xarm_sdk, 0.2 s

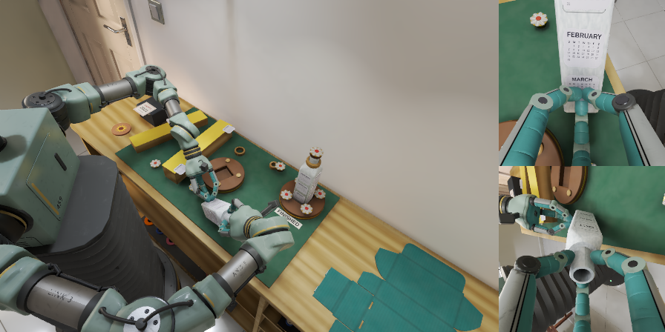R 536 -94 194, -29 65 -71, -4 -75 -66, 23, tips 0 -19 146, 16 11 146, -17 11 146. L 477 59 90, 25 -65 -72, -67 -65 36, 0, tips 0 8 146, 7 -3 145, -7 -5 146. Base. Camera 492 -510 898, 14 65 -75, 99 -16 4
right.set_servo_cartesian([536.3, -94.5, 194.3, -136.7, 14.1, 9.8])
right.set_gripper_position(138)
right.move_thumb(0.0, -18.6, 145.5)
right.move_index(16.4, 11.1, 145.7)
right.move_middle(-16.7, 11.2, 146.2)
left.set_servo_cartesian([477.3, 59.5, 90.0, 153.6, -36.2, -29.2])
left.set_gripper_position(3)
left.move_thumb(0.0, 8.1, 145.9)
left.move_index(7.2, -3.2, 145.5)
left.move_middle(-7.3, -4.8, 146.4)
base.move(0.0, 0.0, 0.0)

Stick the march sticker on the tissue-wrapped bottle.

right.set_servo_cartesian([536.2, -94.2, 194.4, -136.7, 14.1, 9.9])
right.set_gripper_position(48)
right.move_thumb(1.0, -0.3, 135.6)
right.move_index(-7.0, -3.9, 130.2)
right.move_middle(10.3, -1.8, 129.2)
left.set_servo_cartesian([476.3, 60.0, 91.2, 153.5, -36.2, -29.2])
left.set_gripper_position(0)
left.move_thumb(0.0, 5.9, 145.0)
left.move_index(3.7, -2.3, 143.8)
left.move_middle(-3.3, -1.5, 144.2)
base.move(0.1, -0.1, 0.0)
